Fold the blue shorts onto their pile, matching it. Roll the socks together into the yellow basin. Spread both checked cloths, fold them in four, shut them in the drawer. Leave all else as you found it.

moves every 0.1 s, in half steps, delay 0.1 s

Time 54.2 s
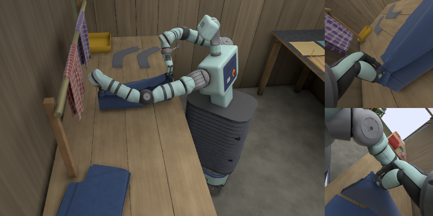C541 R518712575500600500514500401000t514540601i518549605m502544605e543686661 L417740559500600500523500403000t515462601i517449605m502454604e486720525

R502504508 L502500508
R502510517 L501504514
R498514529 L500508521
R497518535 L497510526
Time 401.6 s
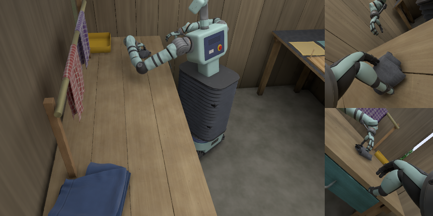C541 R526757772458591493411458486040t513513604i518566605m504566605e632726811 L467763730512598518445522420078t513506604i518416605m503416605e472742640

hold
hold
hold
hold
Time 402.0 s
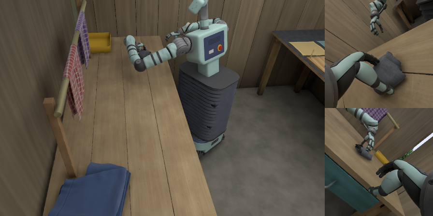C541 R526757772458591493411458486040t513513604i518566605m504566605e632726811 L467763730513597518445522420078t513506604i518416605m503416605e471739638

hold
L504506502
L505510503503500499500
L507512504
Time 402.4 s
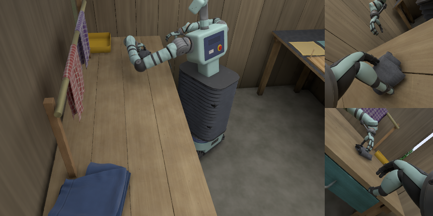C541 R526757772458591493411458486040t513513604i518566605m504566605e632726811 L467764731513597519445523420078t513506604i518416605m503416605e471740638

L507512504501500498500
L507512504501500498500
L506512506
hold
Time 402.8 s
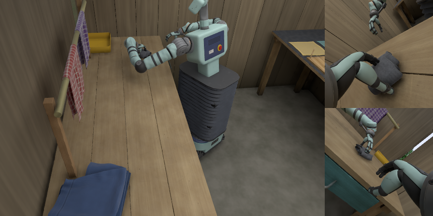C541 R526757772458591493411458486040t513513604i518566605m504566605e632726811 L468767732514597520445524420078t513506604i518416605m503416605e472742639

hold
L503500499
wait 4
Lt500496500i500504500m500504500
Lt500494500i500505500m500505500
Li500505500m500505500
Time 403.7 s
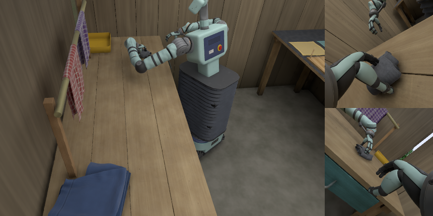C541 R526757772458591493411458486040t513513604i518566605m504566605e632726811 L468767732514597520445524420070t513502604i518420605m503419605e472742639

Lt500495500i500505500m500505500
Lt500495500i500505500m500505500
Lt500495500i500505500m500505500
Lt500495500i500505500m500505500
Lt500495500i500505500m500505500
Lt500495500i500505500m500505500
Lt500495500i500505500m500505500
Lt500495500i500505500m500505500
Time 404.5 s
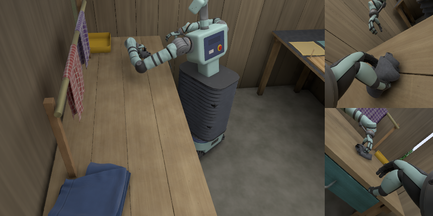C541 R526757772458591493411458486040t513513604i518566605m504566605e632726811 L468767732514597520445524420048t513491604i518431605m503430605e472742639

Lt500495500i500505500m500505500
Lt500496500i500505500m500505500
Lt500496500i500505500m500505500
Lt500496500i500505500m500505500
Lt500496500i500505500m500505500
Lt500496500i500505500m500505500
Lt500496500i500505500m500505500
Lt500495500i500506500m500506500
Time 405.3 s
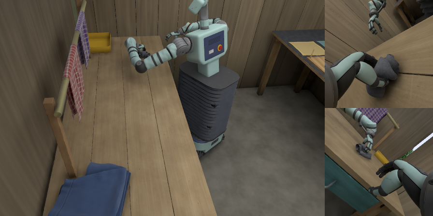C541 R526757772458591493411458486040t513513604i518566605m504566605e632726811 L468767732514597520445524420032t512484605i518440606m503440606e472742639

Lt500495500i500506500m500506500
Lt500495500i500507500m500506500
Lt500494499i500507499m500507499
Lt500494500i500508499m500507499
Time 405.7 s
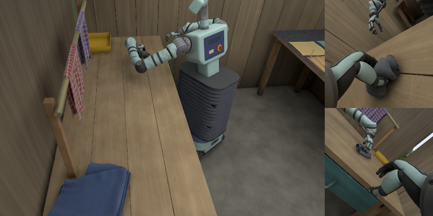C541 R526757772458591493411458486040t513513604i518566605m504566605e632726811 L468767732514597520445524420024t512481605i518445606m503444606e472742639

Lt500494500i500508499m500507499
Lt501499499m500507499
Lt501499499i500505499m500505499
Lt502480495i499513496m500507497
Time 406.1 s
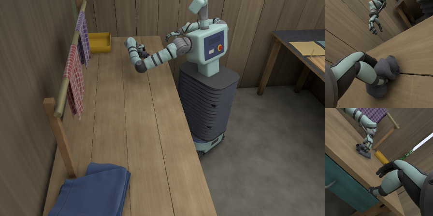C541 R526757772458591493411458486040t513513604i518566605m504566605e632726811 L468767732514597520445524420021t512483605i518449606m503448606e472742639

Lt504466488i498521491m501511495
Lt505459481i498526487m501514493
L502504501
hold
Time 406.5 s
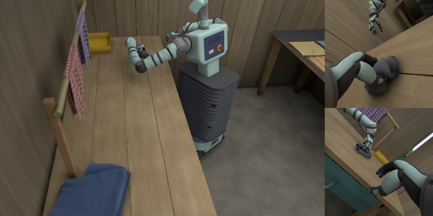C541 R526757772458591493411458486040t513513604i518566605m504566605e632726811 L468767732514597520445524420012t512475604i519451606m504449606e472742639

L503504499t506464481i497526486m500515493
L503506499t506463481
L502506501i498527486
Lm499515493
L504504502
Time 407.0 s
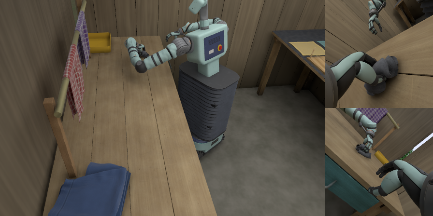C541 R526757772458591493411458486040t513513604i518566605m504566605e632726811 L469767732514597520445524420012t511475604i518451606m505450606e472742640

hold
L504506502m500515493
L504506502i498528486
L504504502
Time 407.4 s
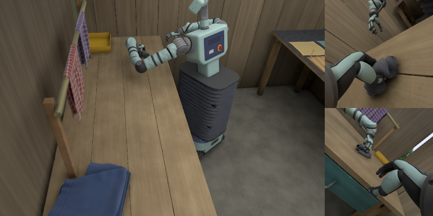C541 R526757772458591493411458486040t513513604i518566605m504566605e632726811 L469767733514597520445524420012t510475604i517451606m502450606e472742640

L504504502t507462480i498528485
L504506502m502516493
L505506503t507461480
Li498528485
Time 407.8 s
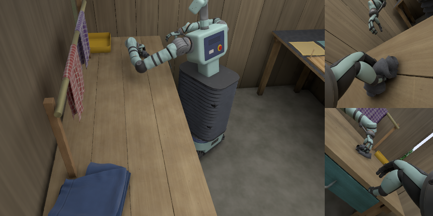C541 R526757772458591493411458486040t513513604i518566605m504566605e632726811 L469767733513597520445524420011t510475604i518451606m500452605e472742640

L504506502
Lt507460479i498529484
L502504501
L502504501
hold
L504504502
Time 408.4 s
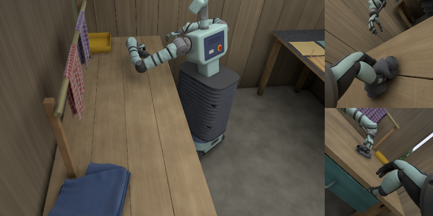C541 R526757772458591493411458486040t513513604i518566605m504566605e632726811 L470767734513597520445524420011t510476604i518452606m500452606e472742641

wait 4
L502504501
hold
hold
L503504499m504515492
hold
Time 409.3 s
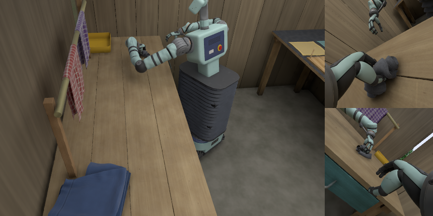C541 R526757772458591493411458486040t513513604i518566605m504566605e632726811 L470767734513597520445524420011t510476604i518452606m500452606e472742641

hold
hold
L503504499
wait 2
L503488499501496498500
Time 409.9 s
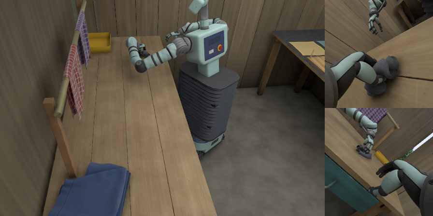C541 R526757772458591493411458486040t513513604i518566605m504566605e632726811 L470767734513597520445524420011t511476604i518452606m504452606e472742641

L501470498501494498500
L498452499500490500500
L496440500500488500500
L490444497500482500500
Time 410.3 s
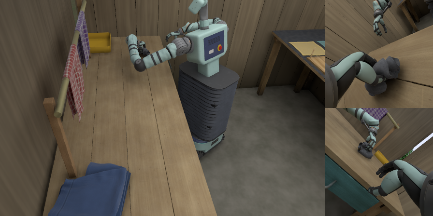C541 R526757772458591493411458486040t513513604i518566605m504566605e632726811 L469757734512597521451524416011t510476604i518452606m504451606e470737639

L487456495500476500500
L481464494503472499500
L473468494503468499500
L467472493500468500500
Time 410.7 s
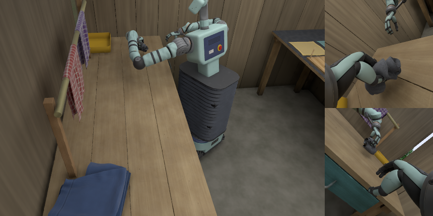C541 R526757772458591493411458486040t513513604i518566605m504566605e632726811 L464749734508597524469525408011t508476604i518453606m504451606e469731635

L460472494500470500500
L456476492502470501500
L455478491502468501500i498527485
L455482491502468501500
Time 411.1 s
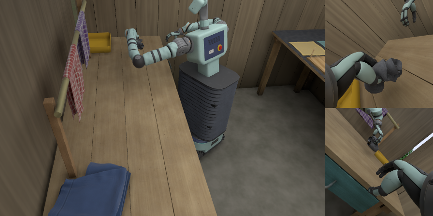C541 R526757772458591493411458486040t513513604i518566605m504566605e632726811 L455743732502597525492525404011t506476604i518454606m504450607e469726631

L455486491502468501500
L456488492502468501500t512460480i498526485
L460490494500470500500
L461492492502470501500
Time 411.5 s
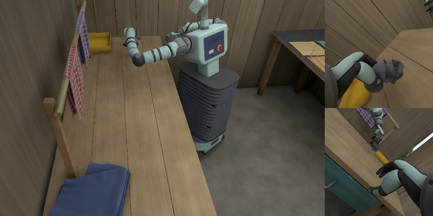C541 R526757772458591493411458486040t513513604i518566605m504566605e632726811 L444741731496597526515526405010t504475603i518455606m504450607e469722629

L461492492502468501500m500518491
L459492491502468501500t514460480
L458494493501468503500
L458496493501468503500
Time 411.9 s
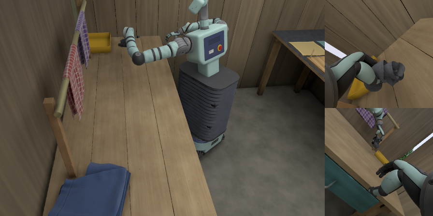C541 R526757772458591493411458486040t513513604i518566605m504566605e632726811 L435739729489596525537527411009t501474603i518456605m505450607e469719629

L458494493502470501500
L458496493502470501500
L459498491501470503500
L465498492501474503500
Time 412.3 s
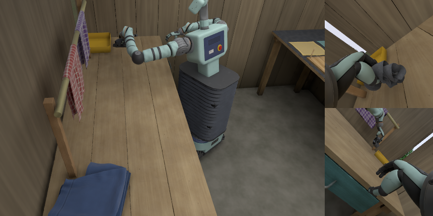C541 R526757772458591493411458486040t513513604i518566605m504566605e632726811 L425738728483596523556529422007t500474603i518457605m505450607e468718631

L478500495502482501500t517461481
L489498499
L496498498i498523486
L501498498499500502500m499519490
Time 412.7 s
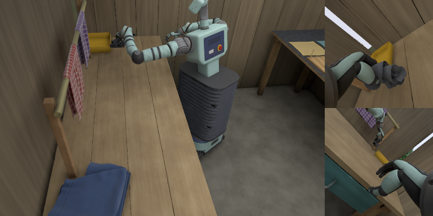C541 R526757772458591493411458486040t513513604i518566605m504566605e632726811 L421738727481596523562530427007t499473602i518458605m505450607e467719632

hold
hold
L503500499
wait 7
B501500499
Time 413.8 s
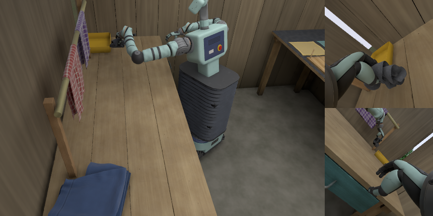C541 R526757772458591493411458486040t513513604i518566605m504566605e632726811 L421738727481596522562530427007t499473602i518458605m505450607e467719632

B509498496
B522494492
B531491489
B532491488
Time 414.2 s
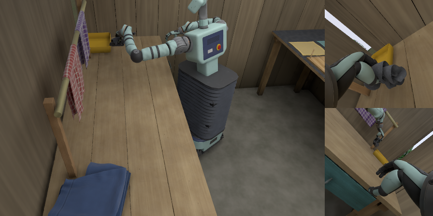C541 R524757781458591494410458488040t513513604i518566605m504566605e631726818 L419738738481595523560530426007t499473602i518458605m505450607e463719642

B523493492
hold
hold
hold
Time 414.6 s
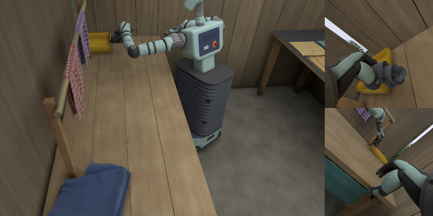C541 R524757788458591495410458489040t513513604i518566605m504566605e630726823 L417738747481595523559530425007t499473602i518458605m505450607e460719649

hold
hold
hold
hold
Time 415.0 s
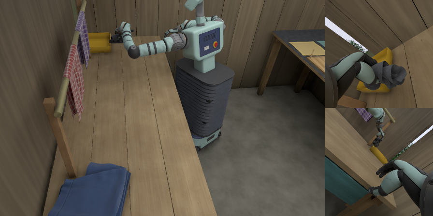C541 R523757788458591495410458489040t513513604i518566605m504566605e630726823 L417739747481596523559529425007t499473602i518458605m505450607e460719650

hold
hold
hold
hold
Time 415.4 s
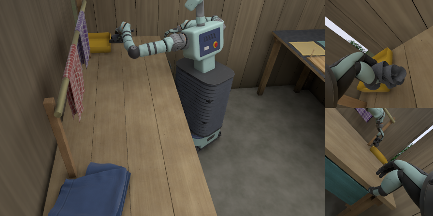C541 R523757788458591495410458489040t513513604i518566605m504566605e630726823 L417738747481596523559530425007t499473602i518458605m505450607e460719649

hold
L492496498500498500500
L481494501500496500500
L469492503502494501500
L461492504502490501500
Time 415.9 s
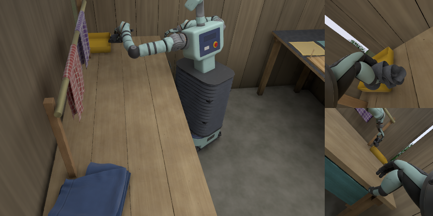C541 R523757788458591495410458489040t513513604i518566605m504566605e630726823 L414738747481596523561530426007t499473602i518458605m505450607e459719652

L459494505501488503500
L458494506501490503500
L458494506501490503500
L459496507502490501500
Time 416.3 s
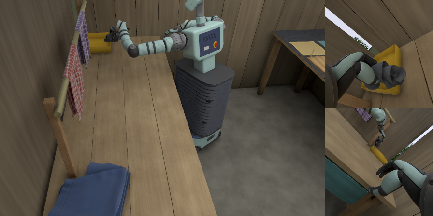C541 R523757788458591495410458489040t513513604i518566605m504566605e630726823 L404736748478595522566531432006t498473602i518458605m505450607e458721658

L459496507502490501500
L460496510501488503500
L462498511501488503500
L462500511501490503500i498523487
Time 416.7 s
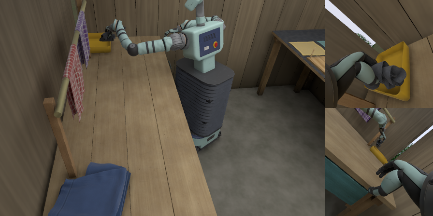C541 R523757788458591495410458489040t513513604i518566605m504566605e630726823 L395736751476595521572532438006t498472602i518458604m505450607e457721665

L462500511501492503500
L460502514502492501500
L458508518502494501500
L456512521501494503500t519461481
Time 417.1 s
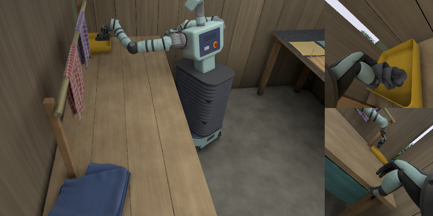C541 R523757788458591495410458489040t513513604i518566605m504566605e630726823 L385737754475595520575532442005t497473602i517459605m505450607e456722675

L456516521501494503500m499519490
L461520522501494503500
L470522518501494503500
L477524512501496503500
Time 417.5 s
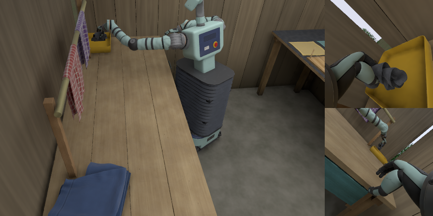C541 R523757788458591495410458489040t513513604i518566605m504566605e630726823 L376741759473594519577533446004t497472602i517460605m506450607e457721687

L486526508501496503500i498522486
L495528502
L500534500
L501538498
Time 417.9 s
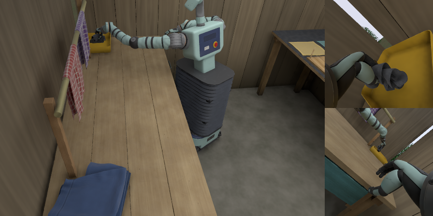C541 R523757788458591495410458489040t513513604i518566605m504566605e630726823 L373747760472594519578534448004t496472602i517460604m506450607e458722691

L502544496
L504546497
L505540496
L503528495
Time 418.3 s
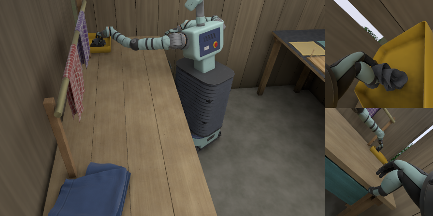C541 R523757788458591495410458489040t513513604i518566605m504566605e630726823 L373757760471594519578534448004t496472602i517460604m506450607e459726691

L502514496
hold
hold
hold
